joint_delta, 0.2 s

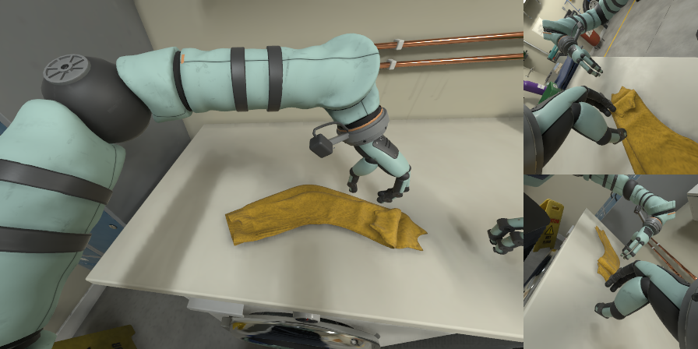R joints 22 81 21 118 149 -88 -11, 439 -284 48, 7 23 -97, 29 93 24, 32, tips 12 17 104, 18 61 105, 3 62 105. L joints 131 39 -88 86 148 -66 -17, 502 -92 74, 8 6 -99, 19 98 8, 34, tips 13 -17 104, 18 -63 105, 4 -64 105. Torso joints 103. Base. Head 15 24. Camera 255 23 327, 70 24 -67, 24 -97 -9

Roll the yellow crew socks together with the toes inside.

R499497497500497501498501t500500500i500500500m500499499 L475437530450494468504502t500502501i500500500m500500500 T502 B500500500 E500500
